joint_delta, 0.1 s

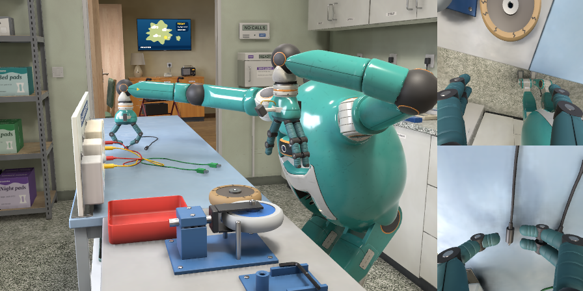R joints 91 84 -55 37 -86 95 -5, 534 -639 878, 4 8 -100, -95 33 -1, 28, tips 0 -24 129, 12 22 131, -12 22 130. L joints 120 99 -62 129 -61 100 -28, 362 278 1004, 0 0 -100, 0 -100 0, 126, tips 0 75 145, 12 -74 147, -12 -74 147. Torso joints 371. Base. Camera 979 1224 1260, -41 -89 -20, -91 42 -1

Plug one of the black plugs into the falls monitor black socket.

R480497502501508483504499i500500500m500500500 B500500500
